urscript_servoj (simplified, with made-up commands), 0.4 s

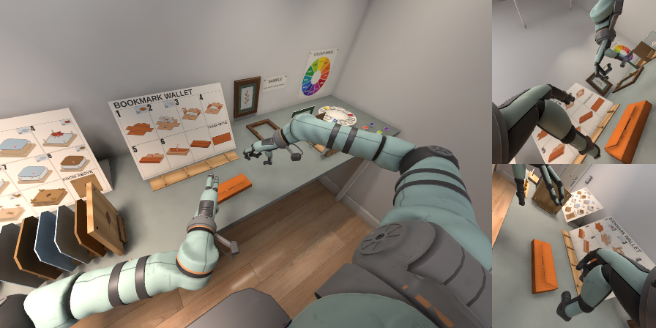R joints 24 82 -24 104 118 -52 -21, 472 -341 127, 9 10 -99, 66 74 13, 30, tips 13 10 91, 13 68 91, 5 37 62. L joints 61 15 -83 111 -2 -90 112, 413 -150 137, 62 -36 -70, -59 36 -72, 81, tips 13 11 103, 17 -86 105, 3 -90 105. Torso joints 251. Base. Camera 125 -48 579, 57 -41 -72, -53 -85 6
right: servoj([0.4179, 1.4262, -0.4247, 1.8230, 2.0597, -0.9044, -0.3681])
right: rq_move(160)
right: set_thumb([0.013, 0.010, 0.091])
right: set_index([0.013, 0.068, 0.091])
right: set_middle([0.005, 0.037, 0.062])
left: servoj([1.0623, 0.2691, -1.4415, 1.9389, -0.0384, -1.5768, 1.9547])
left: rq_move(0)
left: set_thumb([0.013, 0.011, 0.103])
left: set_index([0.017, -0.086, 0.105])
left: set_middle([0.003, -0.090, 0.105])
set_torso([0.251])
set_base([0.000, 0.000, 0.0000])

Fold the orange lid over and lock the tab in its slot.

halt
